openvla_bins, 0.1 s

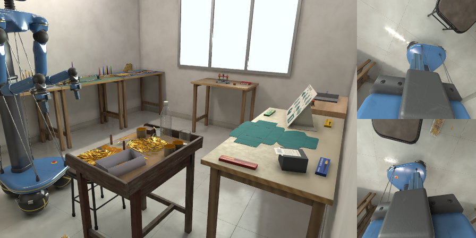R -934 -60 1751, 7 95 29, -16 30 -94, 0. L -870 -181 2139, 7 96 29, -15 30 -94, 0. Base. Camera 596, 2 -95 -30

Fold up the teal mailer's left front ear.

128 128 128 128 128 128 0 128 128 128 128 128 128 4 129 133 126
